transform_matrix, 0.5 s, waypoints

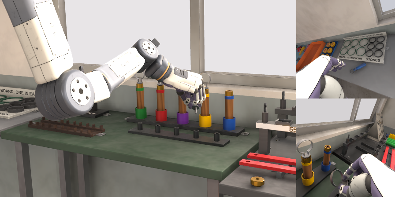R 288 -693 912, 32 -32 -89, -43 -89 16, 3, tips 15 33 125, 16 58 126, 7 44 68, -10 41 61, -22 41 55. L 609 -5 1148, 0 0 -100, -100 0 0, 96, tips 15 12 123, 21 -106 124, 4 -106 125, -13 -107 122, -28 -104 102. Base. Camera -955 -277 1220, 95 -21 -22, -23 -97 -3
right matrix: 0.843 -0.435 0.316 0.288 -0.337 -0.886 -0.318 -0.693 0.419 0.162 -0.894 0.912; gripper: 0.003; thumb: 0.015 0.033 0.125; index: 0.016 0.058 0.126; middle: 0.007 0.044 0.068; ring: -0.010 0.041 0.061; little: -0.022 0.041 0.055
left matrix: -0.001 -1.000 0.000 0.609 -1.000 0.001 -0.001 -0.005 0.001 0.000 -1.000 1.148; gripper: 0.096; thumb: 0.015 0.012 0.123; index: 0.021 -0.106 0.124; middle: 0.004 -0.106 0.125; ring: -0.013 -0.107 0.122; little: -0.028 -0.104 0.102
base: 0.000 0.000 0.000

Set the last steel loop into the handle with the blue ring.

right matrix: 0.513 -0.614 0.599 0.311 -0.297 -0.782 -0.547 -0.761 0.805 0.103 -0.584 0.952; gripper: 0.000; thumb: 0.015 0.038 0.123; index: 0.017 0.052 0.124; little: -0.021 0.041 0.055
left matrix: -0.001 -1.000 0.000 0.609 -1.000 0.001 -0.001 -0.005 0.001 0.000 -1.000 1.147
